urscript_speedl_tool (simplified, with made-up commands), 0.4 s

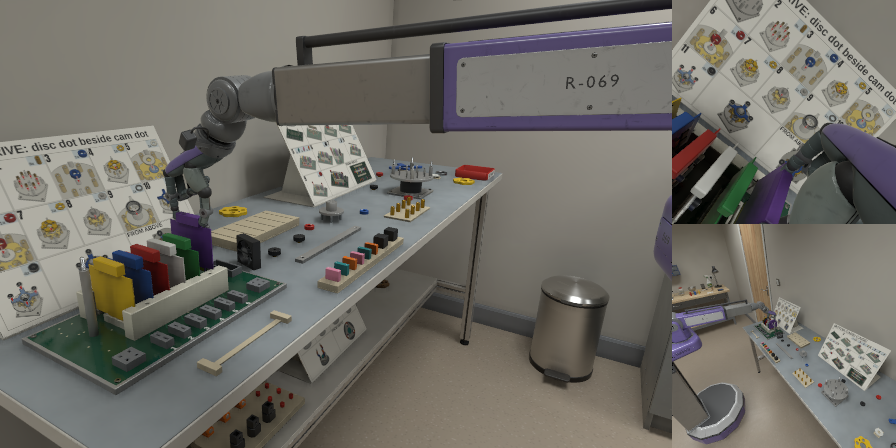R -252 250 780, 1 100 1, -86 1 52, 28, tips 15 13 122, 15 78 123, 7 33 70, -8 29 64, -17 31 57. Base. Camera 394, 1 32 95, 100 -2 0

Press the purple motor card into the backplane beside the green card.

speedl(in_tool([0.000, 0.001, 0.006, 0.00, 0.00, 0.00]), a=5)
rq_move(222)
set_thumb([0.000, 0.000, 0.000])
set_index([0.000, 0.000, 0.000])
set_middle([0.000, 0.000, 0.000])
set_ring([0.000, 0.000, 0.000])
set_little([0.000, 0.000, 0.000])
set_base([0.000, 0.000, 0.000])
